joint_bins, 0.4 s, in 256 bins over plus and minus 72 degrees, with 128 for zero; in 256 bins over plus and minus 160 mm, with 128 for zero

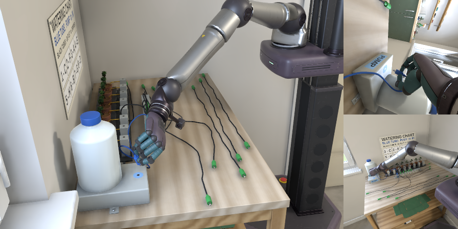R joints -36 77 -3 43 -83 -25 3, 704 536 961, 79 29 -54, -35 94 -1, 2, tips 18 34 106, 18 57 108, 6 45 62, -10 43 56, -22 42 51. Torso joints 772. Base. Camera 682 1354 1493, -9 -89 -44, -99 13 -5

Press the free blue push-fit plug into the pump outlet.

129 133 135 132 171 125 68 0 128 128 128 128 128 128 128 128 128 128 128 128 128 128 128 128 128 128 128
